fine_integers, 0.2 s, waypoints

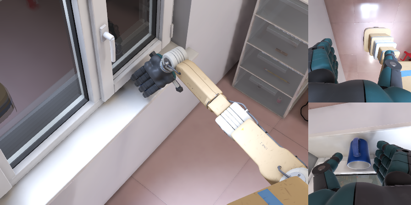R 778 -495 81, 45 -6 -89, 13 99 0, 106, tips 0 -70 181, 43 62 184, 14 62 184, -14 62 184, -43 62 184. L 289 335 351, -3 1 -100, 0 -100 -1, 156, tips 0 97 180, 43 -93 183, 14 -93 183, -14 -93 183, -43 -93 183. Camera 105 360 1532, 34 -44 -83, -77 -64 2
77777,-49502,8131,1809,26619,-384,10640,0,-6995,18059,4273,6225,18355,1424,6225,18355,-1425,6225,18355,-4273,6225,18355,28923,33523,35057,-31351,11,498,15640,0,9662,18023,4273,-9339,18343,1424,-9339,18343,-1424,-9339,18343,-4273,-9339,18343

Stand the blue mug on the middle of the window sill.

78553,-49668,6891,1804,26567,-446,8542,0,-5895,18059,4273,5025,18355,1424,5025,18355,-1424,5025,18355,-4273,5025,18355,28922,33541,35041,-31359,12,507,15640,0,9663,18022,4273,-9340,18342,1425,-9340,18342,-1424,-9340,18342,-4273,-9340,18342
